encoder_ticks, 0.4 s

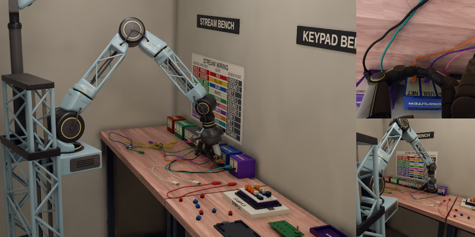R joints 0 36 -31 109 39 34 -134, 680 -260 42, 19 -2 -98, 22 98 2, 0, tips 0 -12 158, 30 125 157, 0 9 160, -30 125 157. Torso joints 470. Base. Camera -899 -2158 818, 57 79 -23, 81 -58 1
2050,2458,1697,3293,2497,2439,525,0,0,-12,158,30,125,157,0,9,160,-30,125,157,470,0,0,2048

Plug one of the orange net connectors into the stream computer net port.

2050,2466,1697,3279,2495,2445,532,0,0,-6,157,30,125,157,0,3,160,-30,125,157,470,0,0,2048
